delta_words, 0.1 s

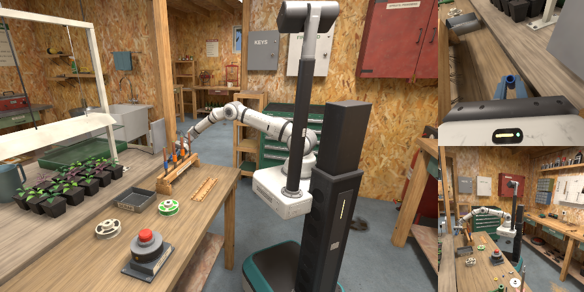R -305 575 1314, -58 56 -59, -71 0 70, 17. Base. Camera 1401, 0 35 94, 100 1 0

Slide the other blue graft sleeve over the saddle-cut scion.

R right 5 up 52 near 2 cw 3 close 16 B500500500
